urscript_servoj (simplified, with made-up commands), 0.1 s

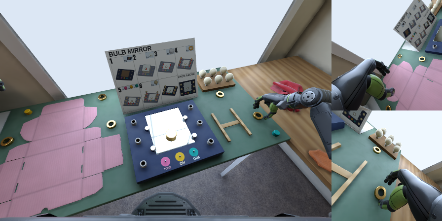R joints 21 53 -8 79 65 -64 -20, 515 -466 39, -1 0 -100, 97 25 -1, 53, tips 15 13 124, 24 81 125, 7 81 125, -10 40 66, -22 39 60. L joints 95 101 -68 107 100 -78 -3, 364 481 310, 0 -1 -100, -98 20 -1, 45, tips 15 -17 125, 23 -76 126, 6 -77 126, -10 -40 66, -22 -39 59. Torso joints 395. Base. Head 0 52. Camera 96 0 578, 62 0 -78, 0 -100 0
right: servoj([0.3738, 0.9260, -0.1330, 1.3865, 1.1345, -1.1219, -0.3538])
right: rq_move(114)
right: set_thumb([0.015, 0.013, 0.124])
right: set_index([0.024, 0.081, 0.125])
right: set_middle([0.007, 0.081, 0.125])
right: set_ring([-0.010, 0.040, 0.066])
right: set_little([-0.022, 0.039, 0.060])
left: servoj([1.6506, 1.7570, -1.1893, 1.8678, 1.7442, -1.3635, -0.0573])
left: rq_move(136)
left: set_thumb([0.015, -0.017, 0.125])
left: set_index([0.023, -0.076, 0.126])
left: set_middle([0.006, -0.077, 0.126])
left: set_ring([-0.010, -0.040, 0.066])
left: set_little([-0.022, -0.039, 0.059])
set_torso([0.395])
set_base([0.000, 0.000, 0.0000])
set_head([-0.0003, 0.9015])

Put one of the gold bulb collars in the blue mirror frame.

right: servoj([0.3556, 0.9093, -0.1364, 1.3649, 1.1293, -1.0903, -0.3742])
right: rq_move(119)
right: set_thumb([0.015, 0.016, 0.124])
right: set_index([0.024, 0.078, 0.125])
right: set_middle([0.007, 0.078, 0.125])
right: set_little([-0.021, 0.039, 0.060])
left: rq_move(135)
left: set_thumb([0.016, -0.017, 0.125])
left: set_middle([0.006, -0.076, 0.126])
left: set_little([-0.021, -0.039, 0.058])
set_base([0.000, 0.000, -0.0002])
